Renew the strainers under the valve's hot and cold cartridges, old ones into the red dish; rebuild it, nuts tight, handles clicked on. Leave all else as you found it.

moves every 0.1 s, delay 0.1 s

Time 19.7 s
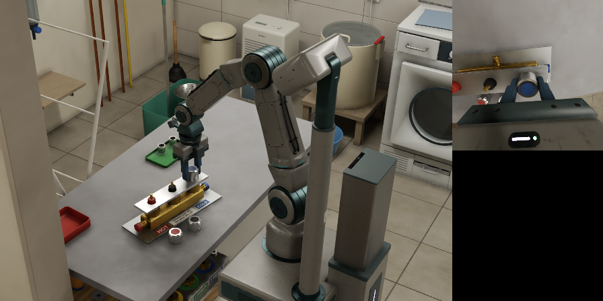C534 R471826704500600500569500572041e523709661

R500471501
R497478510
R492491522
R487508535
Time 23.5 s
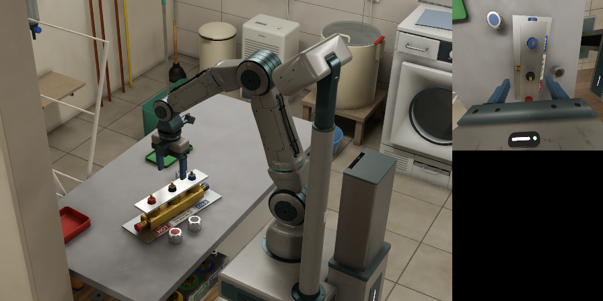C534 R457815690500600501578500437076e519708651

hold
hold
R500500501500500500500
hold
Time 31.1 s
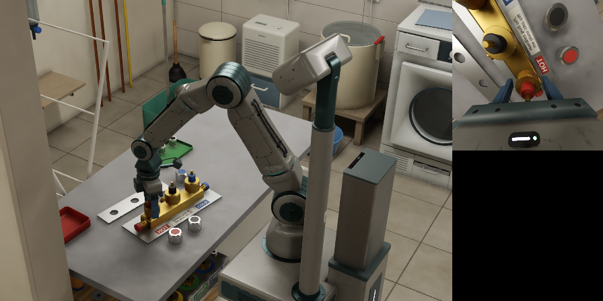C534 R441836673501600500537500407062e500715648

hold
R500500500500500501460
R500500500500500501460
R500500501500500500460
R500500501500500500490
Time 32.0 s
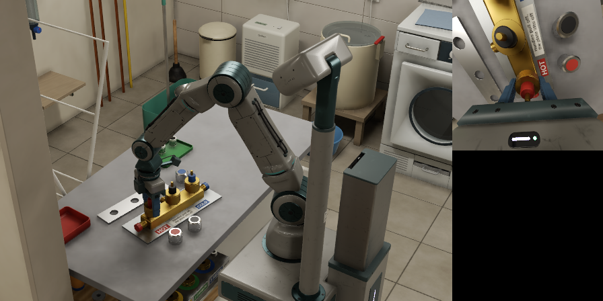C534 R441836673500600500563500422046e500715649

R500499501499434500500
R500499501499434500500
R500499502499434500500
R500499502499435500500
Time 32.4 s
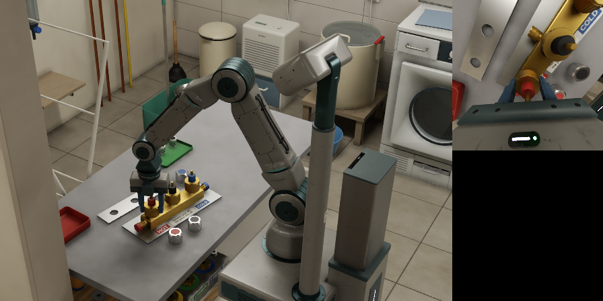C534 R442836672500600501600500502046e502715655

R499499502499435500500
R499499502499435500500
R499499502499435500500e505503520
R499499502499435500500
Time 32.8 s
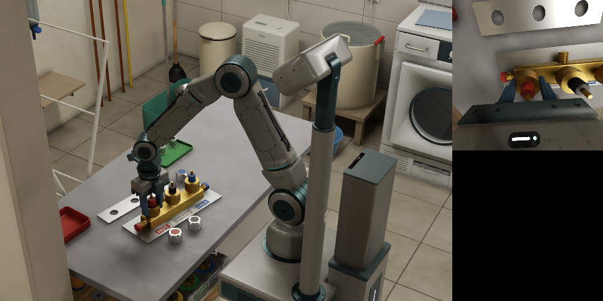C534 R442836672500600500569500572046e504716660

R499499502499435500500
R499499502499434500500
R499499501499434500500
R499499501499435500500e506507524
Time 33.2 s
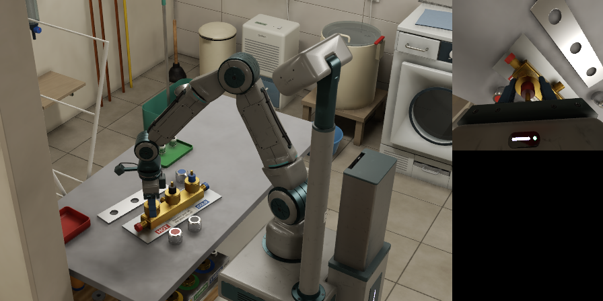C534 R442836673500600501476499597046e507717668

R499499501499435500500
R499500501499435499500
R499500501499435499500
R499500501499435499500
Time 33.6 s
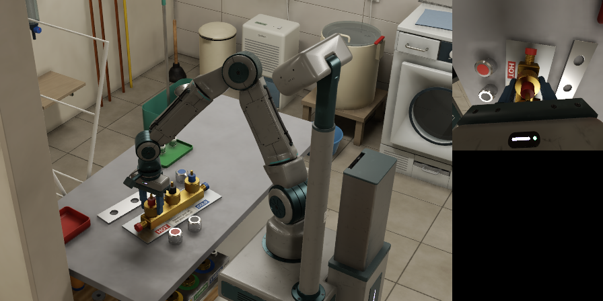C534 R442836673499600501409499542046e509719676

R500499501499435499500
R500499501499435499500
R500499501499448499500
R500499501500472499500
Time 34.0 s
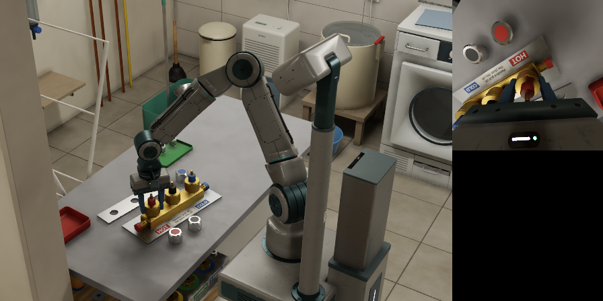C534 R441836673499600500410499456046e511723685

R500500501500491499500
hold
hold
R501500501500505499510
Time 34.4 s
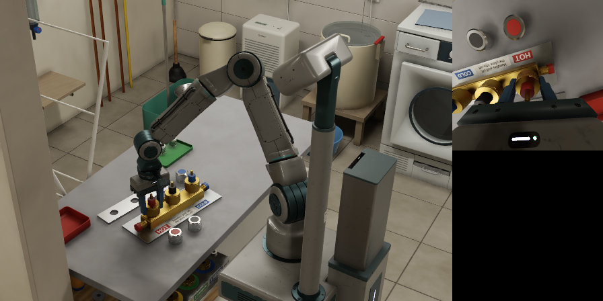C534 R441836673499600500418499443046e512725688

R501500501500511499500
R500500500500527499500
R499499499500544499500e496493485
R500500499500557500500
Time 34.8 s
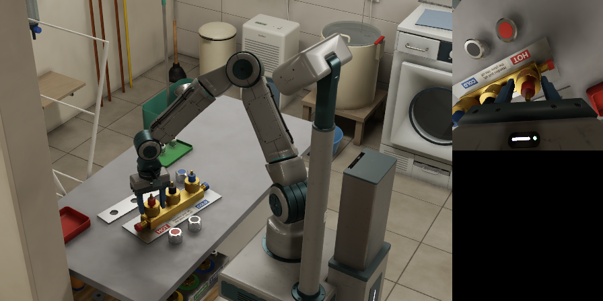C534 R441836673500600500406500465056e511724686

R501500500500562500500
R501500500500564500500
R500499500501564500500
R500500500501564500500
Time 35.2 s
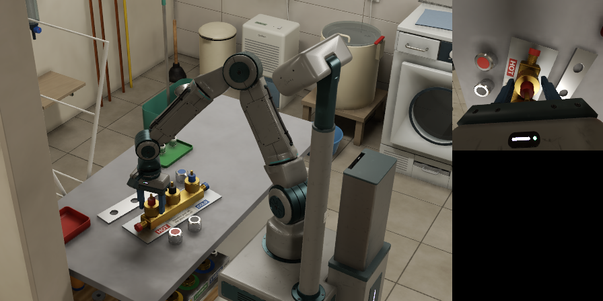C534 R441836673500600500413500549056e509720678

R500500499500564500500
R500500500500565500500
R500499500500565499500
R500500500500564500500
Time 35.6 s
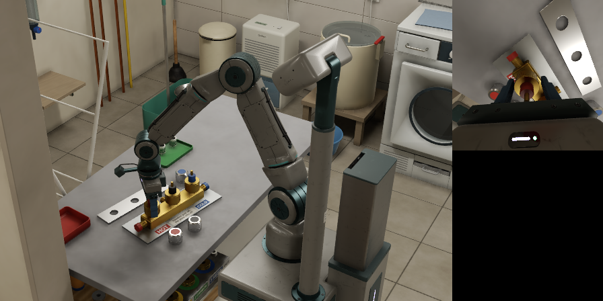C534 R442835673500600500483500599056e507717669

R500500500500564500500
R500500500500565500500e496497487
R500500499500565499500
R500500500500564499500
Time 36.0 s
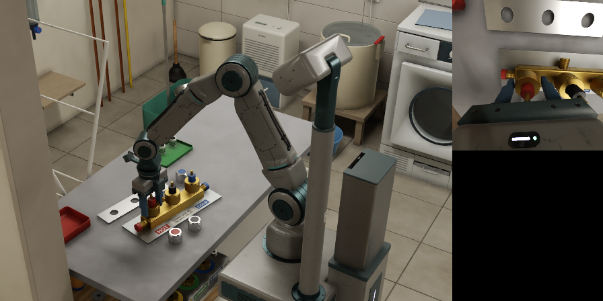C534 R441835673500600500558500581056e505716662

R500500500500564500500
R500499500501565500500
R500500500501565499500
R500500499500564499500
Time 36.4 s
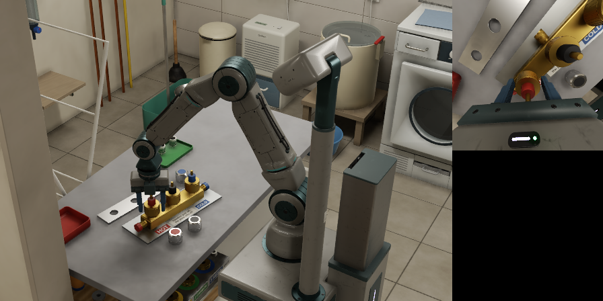C534 R442835673500600500600500494056e503715656

R500500500500564500500
R500500500500564500500
R500500500500560500500
R500500500500540499500
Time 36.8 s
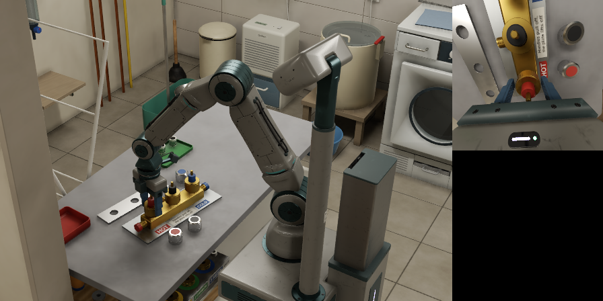C534 R441835673500600500558500419056e501715650

R500500500
R500500500500503500500
hold
hold
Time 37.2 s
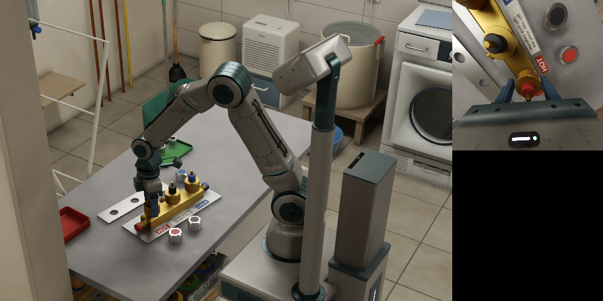C534 R441835673500600499536499407056e500715648

R500500500501499500460
R500500500501499500460
R500500501500500500460
R500500501500500500490
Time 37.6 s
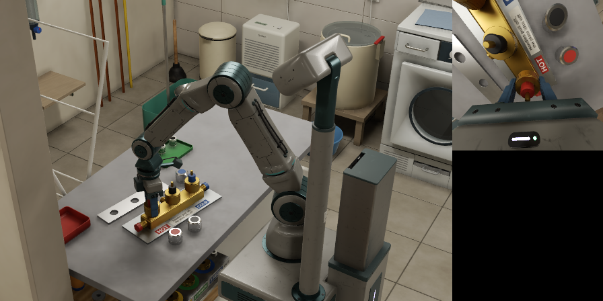C534 R442835673500600500537500407046e500715648

R500500501500487500490
R500500501500463500490
R500500501500444501500
R500500501499436501500e506500518
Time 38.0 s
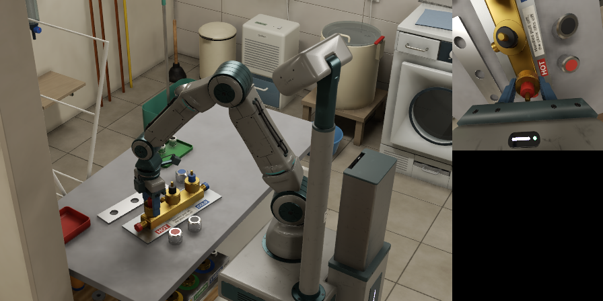C534 R442835673500600500564500423046e501715649

R500500501499435501500
R500500501499435501500
R500500501499435500500
R499500501499435500500
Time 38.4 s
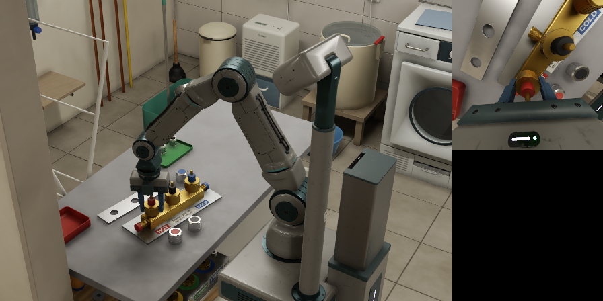C534 R442835673500600500600500502046e503715655

R499500501499435500500
R499500501499435500500e506502519
R499500502499435500500
R499500502499435500500
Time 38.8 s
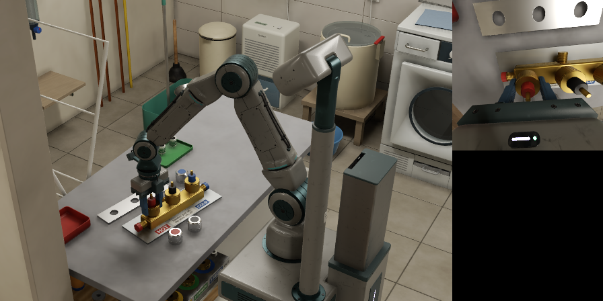C534 R442835673500600501569499572046e505715661

R499500501499435500500
R499500501499435500500
R499500501499435500500
R499500501499435500500
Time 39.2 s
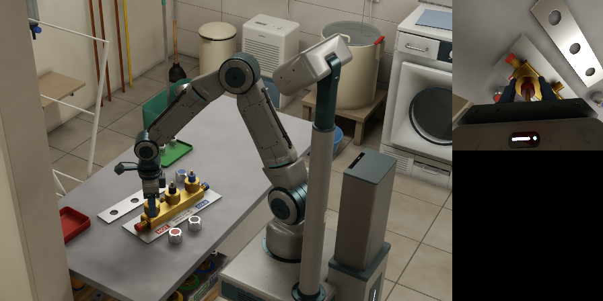C534 R442835673500600501476499597046e507717667

R499500501499435499500e505508525
R499500501499436499500
R499500501499436499500
R500500501499435499500
